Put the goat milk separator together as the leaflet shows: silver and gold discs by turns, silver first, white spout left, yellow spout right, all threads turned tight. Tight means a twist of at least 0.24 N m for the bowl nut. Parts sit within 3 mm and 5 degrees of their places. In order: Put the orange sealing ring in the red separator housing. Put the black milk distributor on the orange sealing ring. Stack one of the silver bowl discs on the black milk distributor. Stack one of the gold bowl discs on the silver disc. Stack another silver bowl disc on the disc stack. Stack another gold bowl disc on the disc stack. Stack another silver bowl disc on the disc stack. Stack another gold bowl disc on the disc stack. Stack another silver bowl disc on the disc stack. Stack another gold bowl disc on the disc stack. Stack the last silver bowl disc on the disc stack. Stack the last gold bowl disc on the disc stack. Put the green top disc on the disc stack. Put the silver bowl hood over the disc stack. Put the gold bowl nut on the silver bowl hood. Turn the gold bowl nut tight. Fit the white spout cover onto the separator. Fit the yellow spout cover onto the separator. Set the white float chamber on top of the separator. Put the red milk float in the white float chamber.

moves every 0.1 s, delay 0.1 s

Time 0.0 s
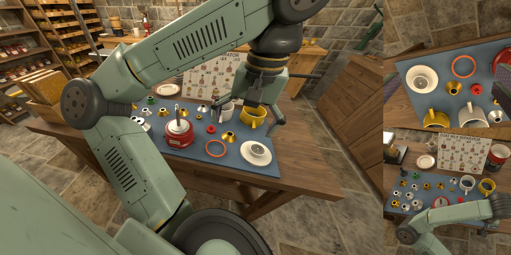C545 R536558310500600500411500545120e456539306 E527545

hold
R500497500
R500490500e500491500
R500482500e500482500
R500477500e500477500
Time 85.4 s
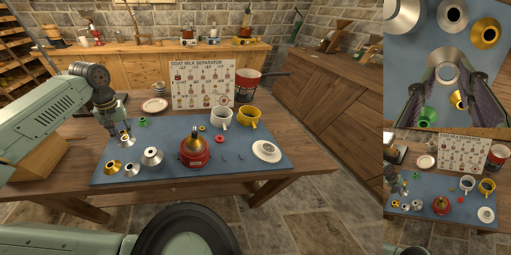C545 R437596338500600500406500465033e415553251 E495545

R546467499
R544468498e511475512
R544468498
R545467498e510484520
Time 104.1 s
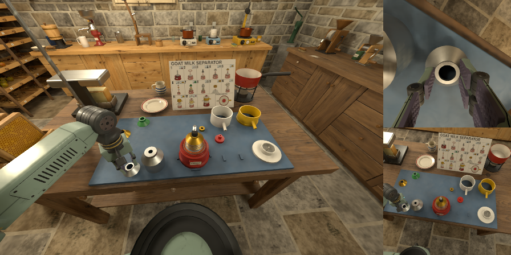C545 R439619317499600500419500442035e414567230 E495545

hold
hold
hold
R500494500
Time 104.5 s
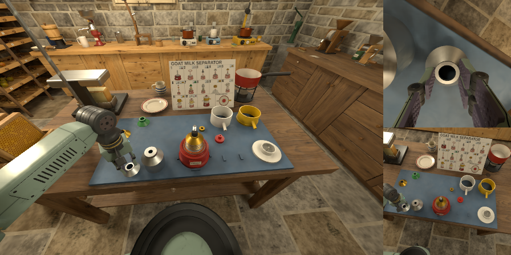C545 R439619317500600500419500442034e414567230 E495545

R500486500
R500476500
R500468500500501500500
R502456501500502500500
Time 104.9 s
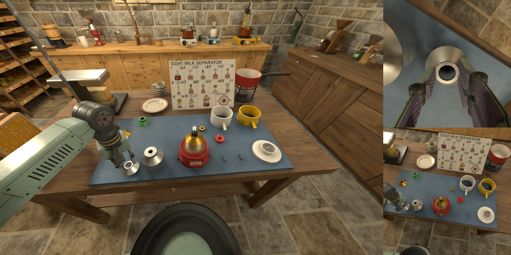C545 R439614317499600500419500442032e415564230 E495545

R505449501500503500500
R511447503500503500500e506470511
R518450505499504500500e506469515
R527454508499504500500e507469521
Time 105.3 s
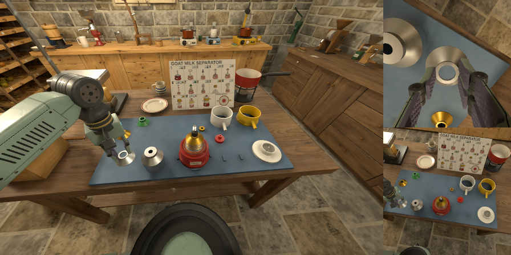C545 R441594317499600501417500445032e416554233 E495545

R535458509500504499500e508471524
R541465511500504499500
R544471512500505500500e505483535
R548476513500505500500e503492544
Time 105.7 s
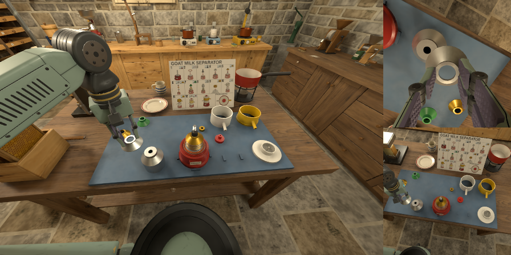C545 R454577321499600500414500449032e419542242 E495545

R550481513500505499500e504495546
R552485514500505499500e509491546
R543490512500504500500e510491538
R523496506
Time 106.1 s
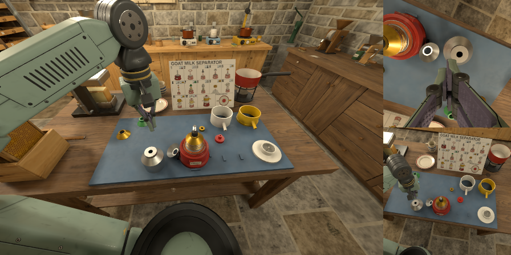C545 R475568326499600500410500456000e422538260 E495545

R505500501
hold
R500500500500500499500
hold
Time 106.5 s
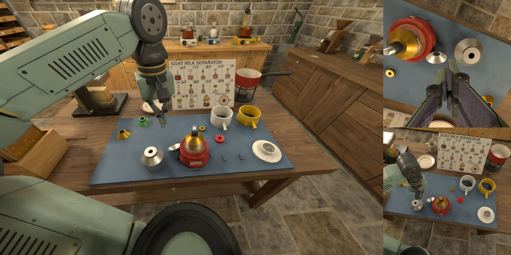C545 R481567327499600500410499457000e424537265 E495545

hold
R500502500500498500520
R500506500500495499500
R500511500499491498500
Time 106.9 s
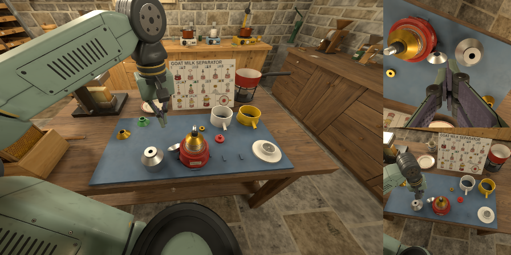C545 R481567328500600500410500456000e423537265 E495545

R500515501499486496500
R501518501500483496500
R500519501500482495500
R501520501500482495500
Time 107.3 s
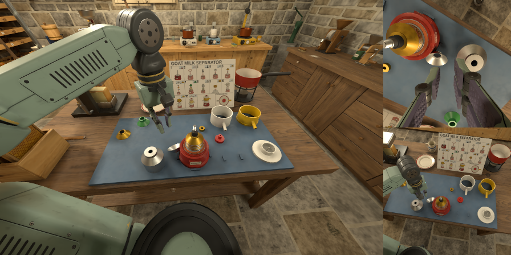C545 R481573328504600500419503441020e422538262 E495545

R500520501500482495500e497503487
R501520501501482496500e497503487
R500519501501482496500e493513491
R500520502501481495500e490522496
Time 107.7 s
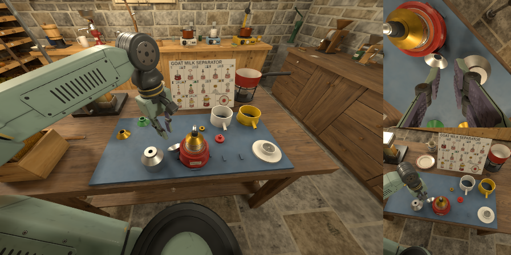C545 R481581328510599502437508423020e421540258 E495545

R500520502501481495500e491520493
R501520501502481496500
R501520501502481496500
R501520502503481496500
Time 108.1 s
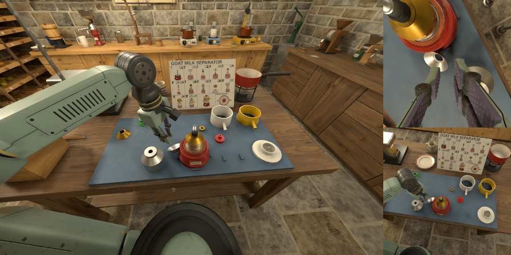C545 R481589329515599507461512409020e418547255 E495545

R500520502503482496500
R500519501503482496500
R500519501503482496500
R500519501503482497500
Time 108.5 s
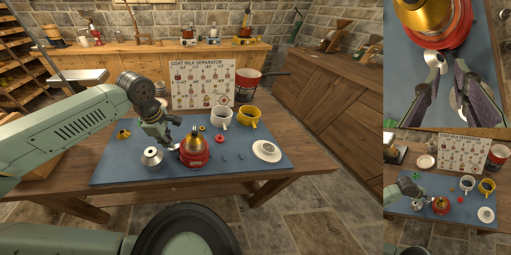C545 R482598330518597515487517402020e417549249 E495545

R500517501503484497500
R500512501502488498500
R500507501502493499500
R500504500501496500500
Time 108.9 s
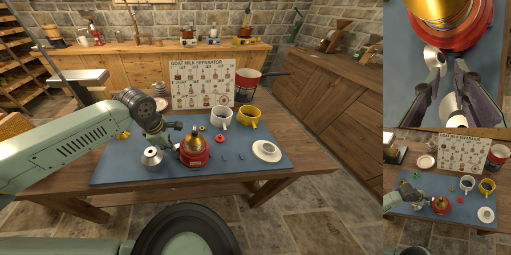C545 R482604330518596522509521403020e416550244 E495545

hold
hold
R501505502
R502511503500500502500
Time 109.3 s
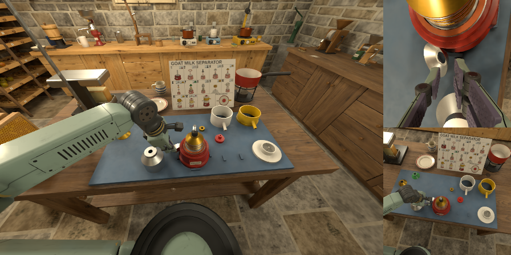C545 R482606330517596524513522403020e416550244 E495545

R502516504e501495508
R502517504500500503500e501495509
R502515503
R502513502
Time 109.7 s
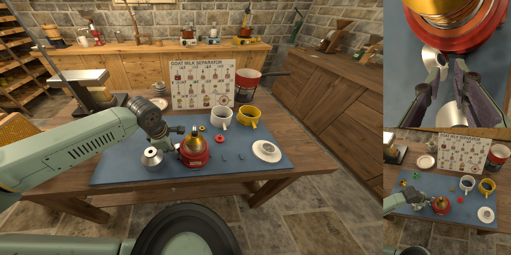C545 R482611332515596524513522403020e417549247 E495545

R502510503
R502508503
R501505501
hold
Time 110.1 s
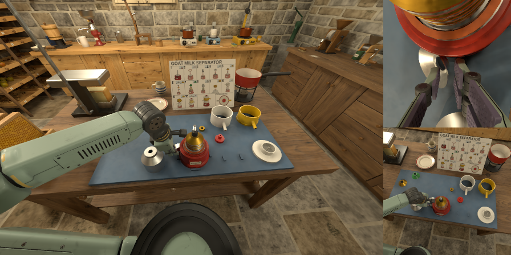C545 R483616333514596524512522403020e416549250 E495545

hold
R499500500500500500480
hold
hold
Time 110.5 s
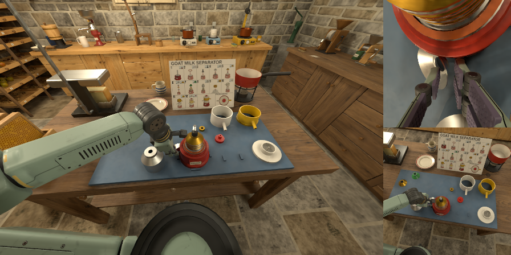C545 R483616333514596524512522403020e416550249 E495545

hold
hold
hold
hold
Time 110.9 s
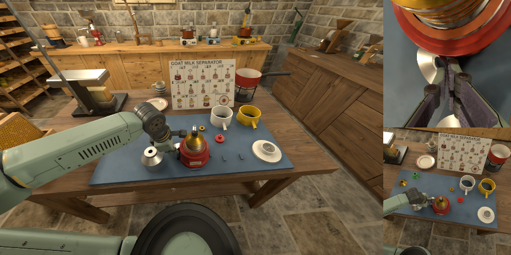C545 R483616333514596524512522403002e416550249 E495545

hold
hold
hold
R499494502
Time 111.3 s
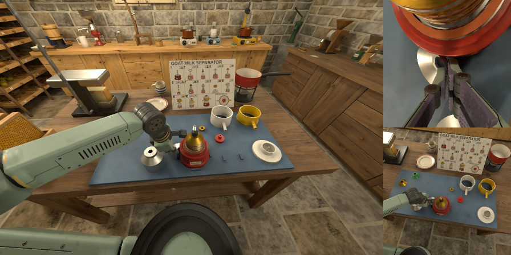C545 R483616333514596524512522403001e416550249 E495545

R497488504500499500500
R495485506497497500500
R494485507493495500500
R494486509488493499500e503495525
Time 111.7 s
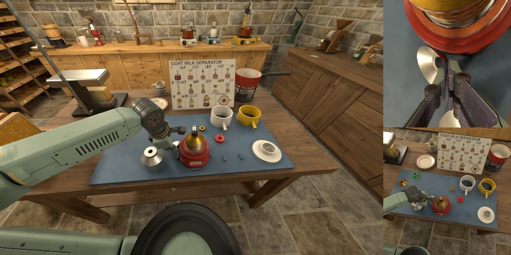C545 R482613334513596523514521403001e417548250 E495545

R496488509486492499500e502503532
R496490509485491499500e503503533
R496490509485490498500e504504532
R496490509485490497500e503508530
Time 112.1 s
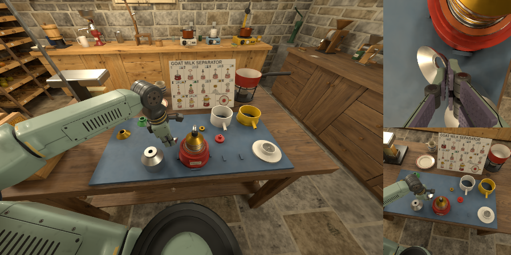C545 R480607337513599506525502403001e418547261 E495545

R497492509484490497500e504507529
R497494508485490496500
R497495508485490496500
R497498507486490495500
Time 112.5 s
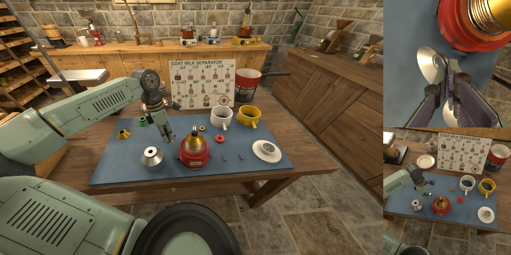C545 R479604341519597486538480410001e420550272 E495545

R498501508486490494500
R499503508486489493500
R499504507486489493500e505504515
R498503507487489492500e504504513
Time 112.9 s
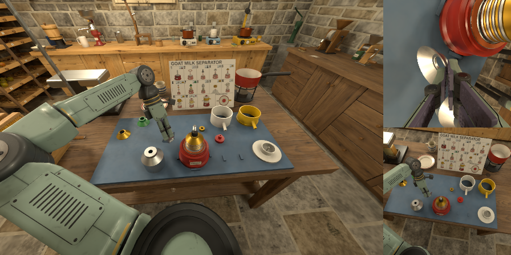C545 R478604344530591471548459422001e422552280 E495545

R498503507488490492500e502509511
R498503507488489491500e500515511
R499504507487489490500e500517510
R499503508488489490500
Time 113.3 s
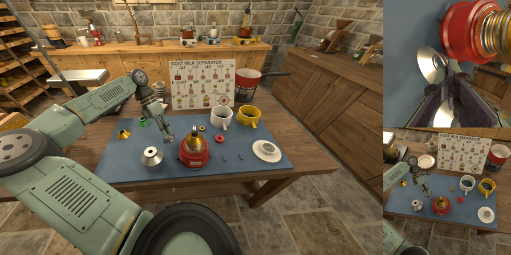C545 R477605347545580460552440440001e423556285 E495545

R499503508489489489500
R499503508490489489500
R498503507490489488500
R498503508490488488500
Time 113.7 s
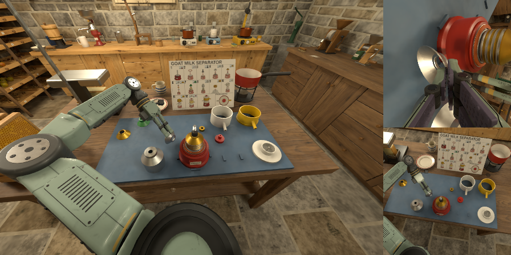C545 R476606350563565457550424459001e422563288 E495545

R498503508490488488500
R499503508491488487500
R499503508492489487500
R498503508492489487500
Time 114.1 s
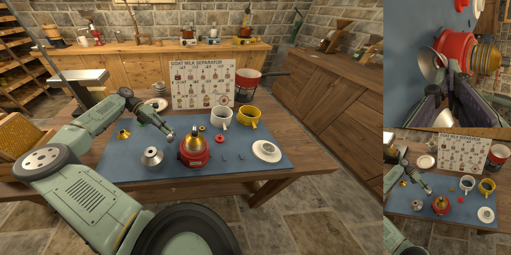C545 R476607354580546461541411478001e421572288 E495545

R498502508493489488500
R499502506495492490500
R500501503498495494500
R500500501499497497500
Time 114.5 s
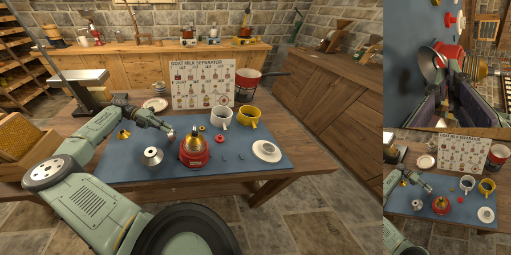C545 R475608357591528470527404492001e420581286 E495545

hold
R500500500
hold
hold
R500503500
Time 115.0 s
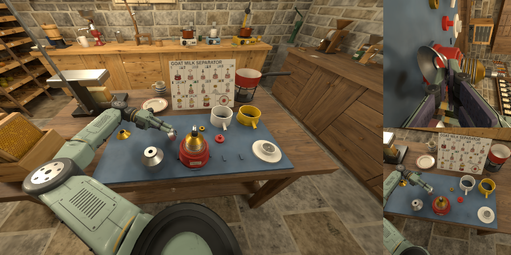C545 R475609357592526472525403493001e419582284 E495545

R500505500499501499500
R500507501498501498500
R500508501
R499508500499500499500
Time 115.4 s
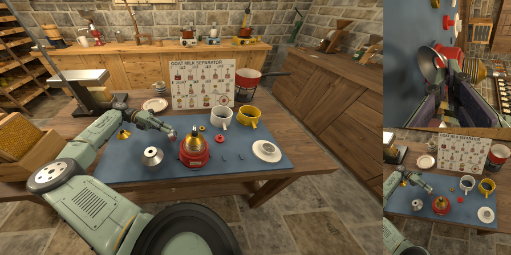C545 R475610357593524471523403494001e420584285 E495545

R499506500499500499500
R500504500
R500502500499500500540
R498500500500500502540
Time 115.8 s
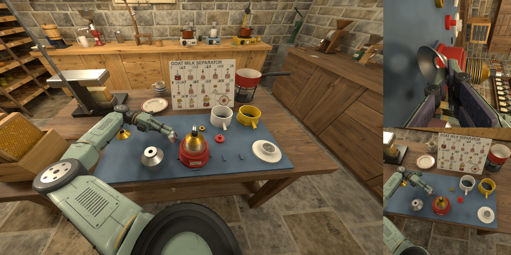C545 R475613357593522470522403496001e421586286 E495545

R496499500501500503540
R494498500502500504540
R494499500502500505540
R493499501502500506500
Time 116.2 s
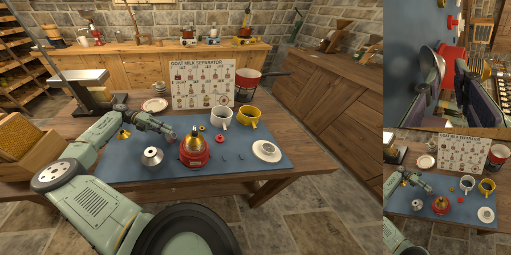C545 R474613357592526470525403495025e420584286 E495545

R493499501501501505500
R494500500501501505500e500487500
R495502500502500506500e499487500
R496504500502500507500e499490498
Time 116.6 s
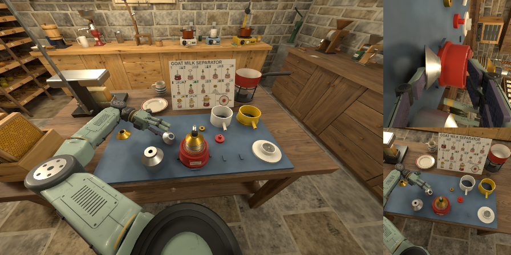C545 R471612357590533470532406493056e420580286 E495545

R496505500502500507500
R497507500502500507500
R497507500503500507500
R497506500503500508500
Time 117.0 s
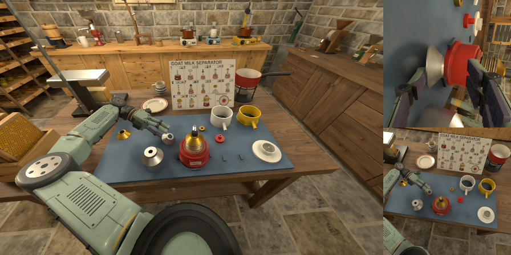C545 R469615357586542472541410490056e420577285 E495545

R497505500503501509500
R496504500503501510500
R496502500503500510500
R496501499503500511500
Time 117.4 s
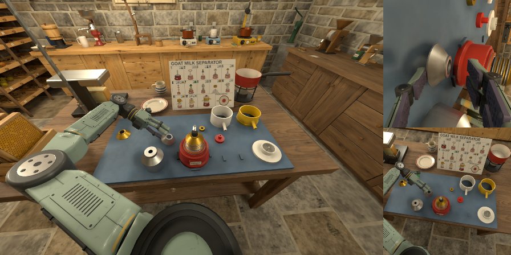C545 R468617358580554473552416486056e420573284 E495545

R496499500503500511500
R494491500503501510500
R493483500503501509500
R497483500504505511500
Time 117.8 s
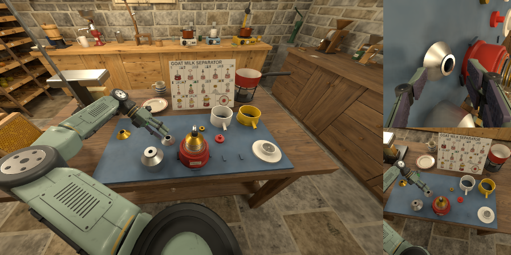C545 R466616357571566475564425482056e420566283 E495545

R502489500505510513500
R506494500506513514500
R507496499507513514500
R508496499508512514500
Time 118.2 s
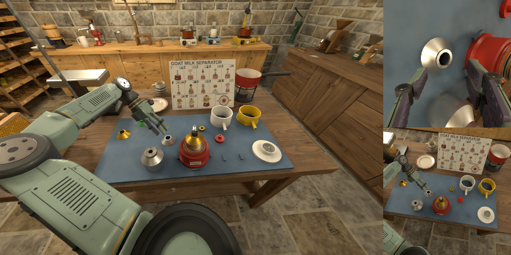C545 R466611357556579473573438470056e422556284 E495545

R507497499508512513500e509476501
R507497499508512513500e507482500
R507497500509512513500e503493501
R507497500510512512500e499500499
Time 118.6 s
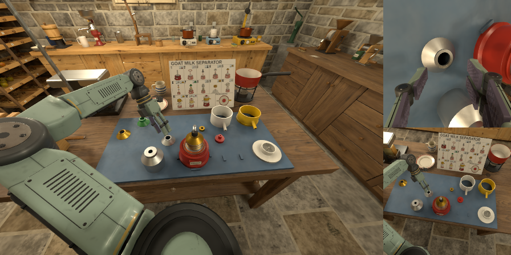C545 R469609357534590475576457450056e425547285 E495545

R507497500510512511500e497505498
R507497499511512511500e499500497
R507497500511512511500e499500497
R507497500511512510500e497503497
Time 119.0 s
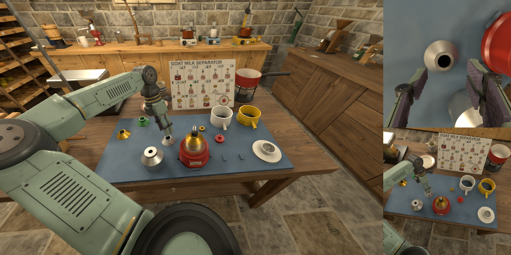C545 R472608357515598485571478433056e425548284 E495545

R507497500510511508500e497503496
R505498500508508506500
R503498500505505504500
hold
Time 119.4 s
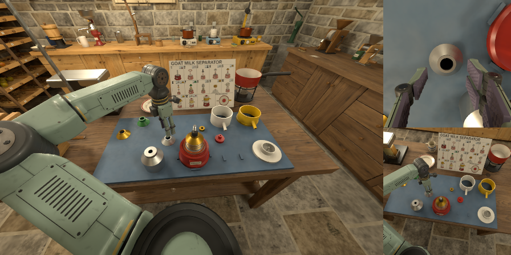C545 R475607357502600498562497421056e424548283 E495545

hold
R500500500500500500500
hold
R500501500
R498506499
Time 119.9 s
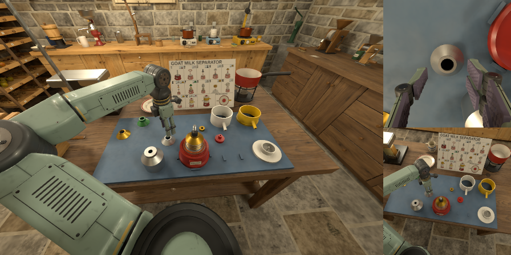C545 R475607357500600500560500420056e424547282 E495545

R497513498
R497522498501499500500
R498527499
R499524499
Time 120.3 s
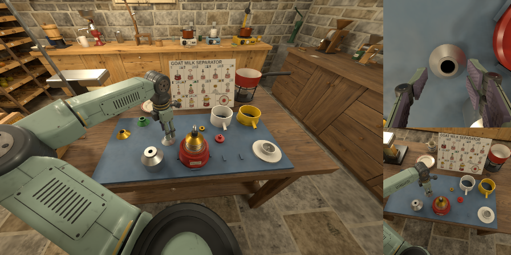C545 R474613356500600500561500420056e423549282 E495545

R500517499
R500508499
hold
hold
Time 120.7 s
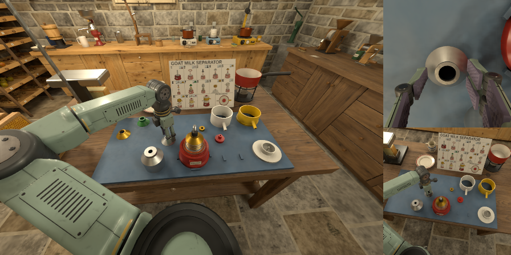C545 R474619356500600500561500421056e422553282 E495545

R500500500500500500460
R500500500500500500460
R500500500500500500460
R500500501500500500460
R500500500500500500460
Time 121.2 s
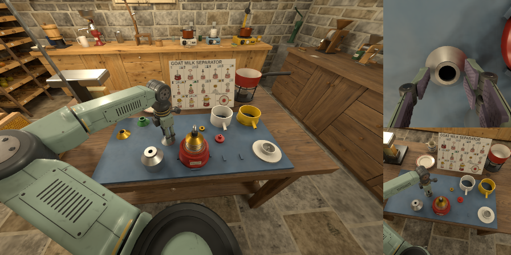C545 R474619356500600500561500421045e422553282 E495545

R500500500500500500463
hold
hold
hold
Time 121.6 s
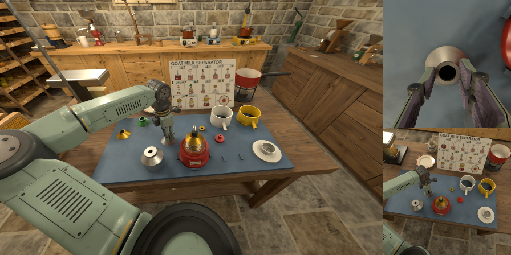C545 R474619356500600500561500421034e422553282 E495545

hold
hold
hold
R501495500500501500500
R501486499500502500500
